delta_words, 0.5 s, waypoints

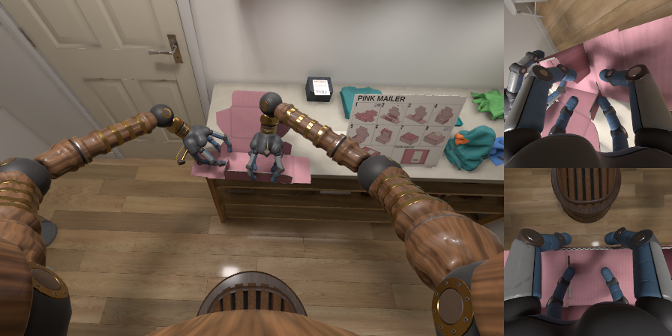R 51 820 488, -6 88 -46, -65 32 69, 90, tips 0 -55 179, 55 0 179, 0 55 179, -54 0 179. L -129 802 558, 66 74 -9, -72 60 -36, 66, tips 0 43 179, 43 0 179, 0 -43 179, -44 0 179. Base. Head 0 58. Camera 1679, 0 85 53, 100 0 0

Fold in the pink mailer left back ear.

R down 9 near 3 tipnear 1 tipleft 1 open 3t500499500i500500499m501505501r469506502 L right 40 up 10 near 4 tipnear 9 ccw 11 tipright 7 open 1t500500500i500500500m500500500r502499499 B500500500
